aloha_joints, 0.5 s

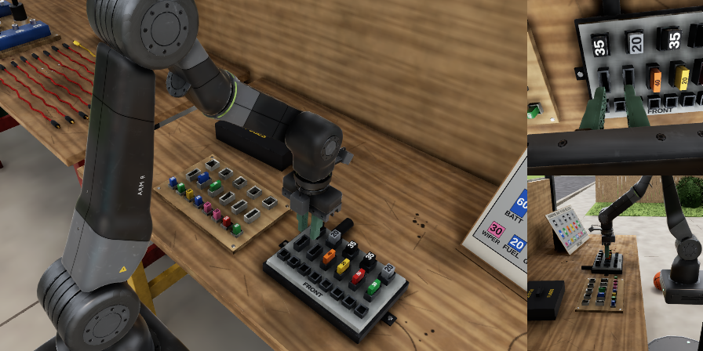R joints 4 30 98 0 51 -3, 479 -97 100, 0 -1 -100, -1 -100 1, 22. Torso joints 449. Base. Camera -56 -493 795, 55 54 -64, 70 -72 -1
[0.072, 0.525, 1.718, -0.007, 0.895, -0.060, 0.20, 0.449, 0.000, 0.000, 0.000]

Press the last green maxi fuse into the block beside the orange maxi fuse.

[-0.241, 0.509, 1.742, -0.003, 0.888, 0.251, 0.20, 0.449, 0.000, 0.000, 0.000]
